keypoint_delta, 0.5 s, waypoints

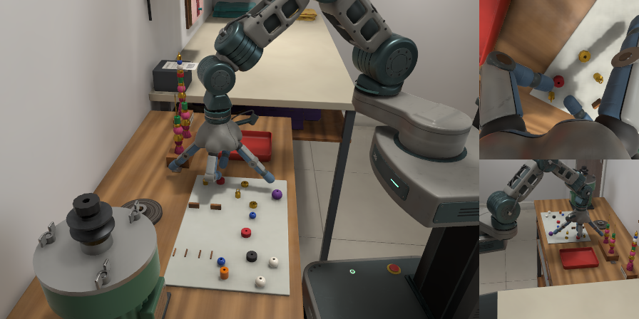R -40 532 766, 2 100 -1, -24 0 -97, 28, tips 0 -24 128, 124 0 139, 0 24 128, -124 0 138. Base. Camera 555, 1 53 85, 100 -1 0

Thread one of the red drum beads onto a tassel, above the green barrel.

R500524500500500501500500501t500500500i500500500m500500500r500500501 B500500500
